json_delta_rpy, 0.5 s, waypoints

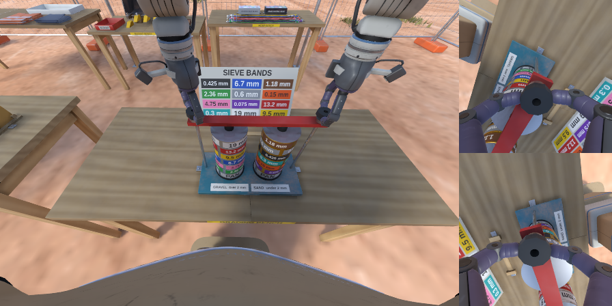R 419 -239 278, -1 0 -100, -95 31 1, 33, tips 0 -26 130, 0 24 130. L 418 101 278, -1 -1 -100, 87 49 -1, 33, tips 0 26 129, 0 -23 130. Base. Camera 98 1 547, 59 1 -80, 2 -100 0

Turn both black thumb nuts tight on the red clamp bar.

{"right": {"position": {"x": -0.4, "y": -1.1, "z": 0.8}, "rotation": {"roll": -0.1, "pitch": 0.0, "yaw": -57.6}, "grip": 0.14, "thumb": {"thumb_x": 0.0, "thumb_y": 9.1, "thumb_z": -3.0}, "index": {"index_x": 0.0, "index_y": -12.1, "index_z": -4.0}}, "left": {"position": {"x": 0.1, "y": 0.0, "z": 0.4}, "rotation": {"roll": -0.5, "pitch": -0.1, "yaw": -59.1}, "grip": 0.14, "thumb": {"thumb_x": 0.0, "thumb_y": -8.9, "thumb_z": -3.0}, "index": {"index_x": 0.0, "index_y": 12.1, "index_z": -4.0}}, "base": {"forward": -0.1, "left": 0.0, "turn_left": 0.0}}
